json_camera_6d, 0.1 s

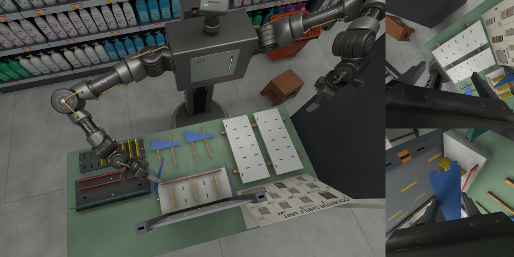R -171 243 946, 77 52 38, -33 -18 93, 54. L 522 -128 828, 1 36 93, -52 80 -30, 110. Base. Camera 1109, -1 -36 -93
{"right": {"position": [-0.171, 0.243, 0.946], "rotation": [-0.546, 0.837, -0.028, -0.329, -0.183, 0.927], "gripper": 0.054}, "left": {"position": [0.522, -0.128, 0.828], "rotation": [0.854, 0.484, -0.192, -0.520, 0.798, -0.305], "gripper": 0.110}, "base": [0.000, 0.000, 0.000]}

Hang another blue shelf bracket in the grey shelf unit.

{"right": {"position": [-0.173, 0.256, 0.944], "rotation": [-0.433, 0.900, -0.054, -0.269, -0.072, 0.960], "gripper": 0.044}, "left": {"position": [0.523, -0.128, 0.829], "rotation": [0.854, 0.484, -0.192, -0.520, 0.798, -0.304], "gripper": 0.110}, "base": [0.000, 0.000, 0.000]}
